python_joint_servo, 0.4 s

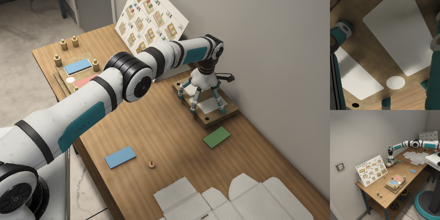R joints -39 81 34 1 66 -161, 633 463 43, -2 -1 -100, -94 -34 3, 136, tips 0 -81 146, 107 -34 135, 41 61 147, -41 61 147, -107 -35 135. Torso joints 802. Base. Camera 306 -334 984, 15 62 -77, 98 -19 4
arm.servo_j([-0.675, 1.419, 0.589, 0.012, 1.153, -2.814])
arm.gripper.move(0.136)
arm.move_thumb(0.000, -0.081, 0.146)
arm.move_index(0.107, -0.034, 0.135)
arm.move_middle(0.041, 0.061, 0.147)
arm.move_ring(-0.041, 0.061, 0.147)
arm.move_little(-0.107, -0.035, 0.135)
torso.move(0.802)
base.move(0.000, 0.000, 0.000)

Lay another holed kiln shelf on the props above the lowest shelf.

arm.servo_j([-0.684, 1.212, 0.857, 0.005, 1.074, -2.801])
arm.gripper.move(0.121)
arm.move_thumb(0.000, -0.037, 0.144)
arm.move_index(0.100, -0.033, 0.140)
arm.move_middle(0.030, 0.027, 0.145)
arm.move_ring(-0.030, 0.026, 0.145)
arm.move_little(-0.100, -0.033, 0.140)
